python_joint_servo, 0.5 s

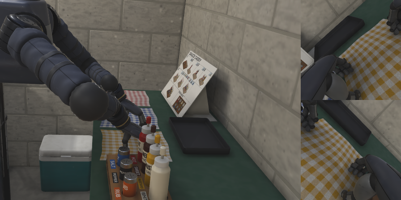R joints 64 48 -107 121 14 -64 89, 443 -143 16, 3 0 -100, 99 17 3, 49, tips 14 15 124, 21 79 126, 4 79 125, -13 79 122, -28 81 110. L joints 37 33 -74 116 9 -76 71, 445 52 15, 2 -6 -100, -99 15 -3, 48, tips 15 -15 124, 21 -78 126, 4 -79 125, -12 -79 122, -27 -81 110. Torso joints 789. Base. Camera 300 -1231 605, 15 93 -33, 99 -13 9
right.servo_j([1.125, 0.839, -1.860, 2.109, 0.242, -1.114, 1.548])
right.gripper.move(0.049)
right.move_thumb(0.014, 0.015, 0.124)
right.move_index(0.021, 0.079, 0.126)
right.move_middle(0.004, 0.079, 0.125)
right.move_ring(-0.013, 0.079, 0.122)
right.move_little(-0.028, 0.081, 0.110)
left.servo_j([0.641, 0.577, -1.295, 2.018, 0.165, -1.324, 1.236])
left.gripper.move(0.048)
left.move_thumb(0.015, -0.015, 0.124)
left.move_index(0.021, -0.078, 0.126)
left.move_middle(0.004, -0.079, 0.125)
left.move_ring(-0.012, -0.079, 0.122)
left.move_little(-0.027, -0.081, 0.110)
torso.move(0.789)
base.move(0.000, 0.000, 0.000)

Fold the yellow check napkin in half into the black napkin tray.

right.servo_j([1.121, 0.836, -1.861, 2.100, 0.236, -1.108, 1.550])
right.gripper.move(0.033)
right.move_thumb(0.015, 0.029, 0.122)
right.move_index(0.021, 0.070, 0.124)
right.move_middle(0.004, 0.074, 0.124)
right.move_ring(-0.013, 0.071, 0.121)
right.move_little(-0.027, 0.074, 0.110)
left.servo_j([0.641, 0.576, -1.297, 2.009, 0.165, -1.317, 1.235])
left.gripper.move(0.021)
left.move_thumb(0.017, -0.035, 0.121)
left.move_index(0.021, -0.067, 0.124)
left.move_middle(0.004, -0.073, 0.124)
left.move_ring(-0.012, -0.073, 0.122)
left.move_little(-0.027, -0.075, 0.110)
